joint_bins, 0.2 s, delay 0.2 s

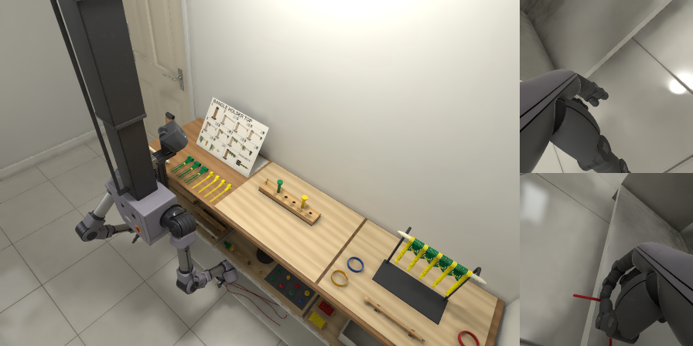R joints -17 14 82 55 -66 -100, 222 -262 116, 0 0 -100, 17 99 0, 0, tips 16 38 109, 21 50 110, 5 44 64, -12 42 57, -28 39 52. L joints -55 4 113 0 -44 0, 45 295 201, -39 5 -92, -92 4 39, 96, tips 15 12 123, 26 -105 124, 5 -106 125, -16 -106 122, -40 -102 103. Torso joints 9. Base. Camera -446 -991 2012, 58 43 -69, 65 -76 7

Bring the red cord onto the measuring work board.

133 128 120 129 129 125 0 128 128 128 128 128 128 128 128 128 128 128 128 128 128 128 128 128 128 128 128 128 255 128 128 128 128 128 128 128 128 128 128 128 128 128 128 128 128 128 128 128
